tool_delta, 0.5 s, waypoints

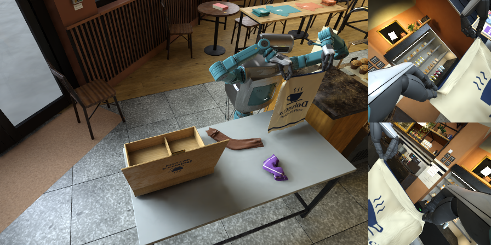R 573 703 1065, 32 89 -33, 61 -46 -64, 0, tips 13 37 125, 23 49 125, 5 54 126. L 824 702 1151, -5 89 -45, 9 46 88, 0, tips 14 -38 125, 23 -48 125, 5 -50 126. Base. Camera 1162, -1 70 71, 100 2 0

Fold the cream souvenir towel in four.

R514465505500500500500t504526490i496487493m499490496 L513535505499500500501t503477491i496513494m500507496 B500500500
